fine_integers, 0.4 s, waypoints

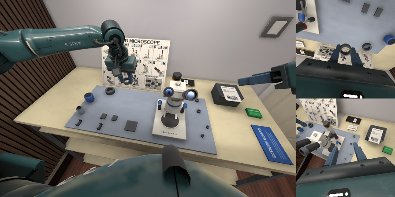R 413 -226 1156, 61 36 -71, 51 -86 0, 48. L 505 183 1032, 21 0 -98, 1 100 0, 32. Base. Head 10 46. Camera 109 14 1346, 68 12 -72, 17 -99 0
41347,-22645,115566,-26284,-7288,-10886,4781,50486,18344,103178,130,29336,-28,3215,0,0,0,1729,8019

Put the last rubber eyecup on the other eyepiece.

41343,-22648,115592,-26288,-7288,-10893,4781,38912,11501,111257,77,25700,-46,24,-7,1,0,1706,8012
